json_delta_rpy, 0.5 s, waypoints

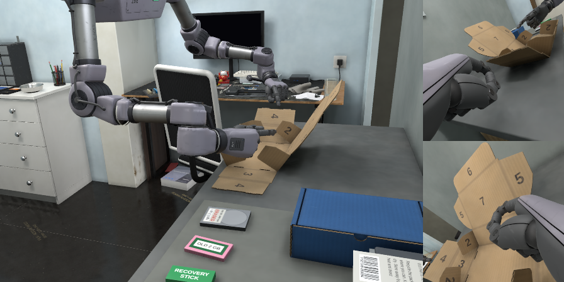R 455 -109 947, -8 97 -23, 99 7 -7, 0, tips 33 78 95, 26 110 121, 5 40 64, -11 38 59, -27 36 54. L 412 342 897, 16 -44 -88, -59 67 -44, 0, tips 33 -78 95, 26 -110 122, 5 -40 64, -11 -38 59, -27 -36 54. Base. Camera 753 -1077 1297, -38 86 -34, 92 38 -5

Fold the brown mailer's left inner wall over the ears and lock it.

{"right": {"position": {"x": -0.5, "y": 1.1, "z": -0.4}, "rotation": {"roll": 3.0, "pitch": 3.1, "yaw": -3.0}, "thumb": {"thumb_x": 0.0, "thumb_y": -0.1, "thumb_z": 0.0}, "index": {"index_x": 0.1, "index_y": -0.6, "index_z": 0.3}, "middle": {"middle_x": 0.0, "middle_y": -0.4, "middle_z": 0.1}, "ring": {"ring_x": 0.2, "ring_y": 0.0, "ring_z": -0.1}, "little": {"little_x": 0.3, "little_y": 0.1, "little_z": -0.1}}, "left": {"position": {"x": 0.1, "y": -0.1, "z": -0.3}, "thumb": {"thumb_x": 0.0, "thumb_y": -0.6, "thumb_z": -0.1}, "index": {"index_x": -0.1, "index_y": 0.5, "index_z": -0.2}, "middle": {"middle_x": 0.0, "middle_y": 0.0, "middle_z": -0.1}, "ring": {"ring_x": -0.2, "ring_y": 0.0, "ring_z": -0.1}, "little": {"little_x": 0.1, "little_y": 0.0, "little_z": -0.1}}, "base": {"forward": 0.0, "left": -0.1, "turn_left": 0.0}}
